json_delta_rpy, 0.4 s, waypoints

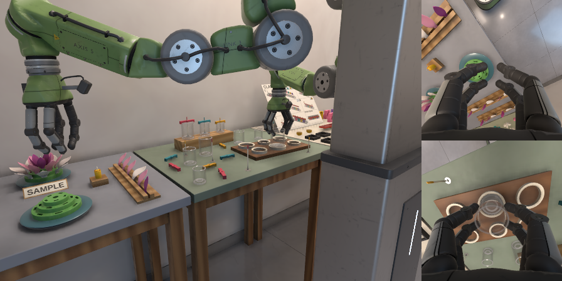R 418 -300 892, 0 0 -100, 30 95 0, 43, tips 19 -29 146, 18 30 146, -18 31 146, -18 -30 146. L 319 514 1007, 0 0 -100, -80 60 0, 16, tips 18 16 146, 18 -16 146, -18 -16 146, -18 16 146. Base. Camera -314 540 1149, 80 -54 -26, -56 -82 -4

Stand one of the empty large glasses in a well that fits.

{"right": {"position": {"x": 0.0, "y": -0.5, "z": -6.5}, "rotation": {"roll": -0.1, "pitch": -0.4, "yaw": 0.0}, "grip": 0.22, "thumb": {"thumb_x": -0.3, "thumb_y": 11.4, "thumb_z": -2.8}, "index": {"index_x": 0.0, "index_y": -16.4, "index_z": -3.8}, "middle": {"middle_x": 0.0, "middle_y": -16.3, "middle_z": -4.0}, "ring": {"ring_x": 0.0, "ring_y": 16.7, "ring_z": -3.9}}, "left": {"position": {"x": 0.0, "y": -0.1, "z": 0.0}, "grip": 0.13, "index": {"index_x": 0.0, "index_y": -0.9, "index_z": -0.3}, "middle": {"middle_x": 0.0, "middle_y": -0.9, "middle_z": -0.3}, "ring": {"ring_x": 0.0, "ring_y": 0.9, "ring_z": -0.3}}, "base": {"forward": 0.1, "left": 0.1, "turn_left": 0.0}}
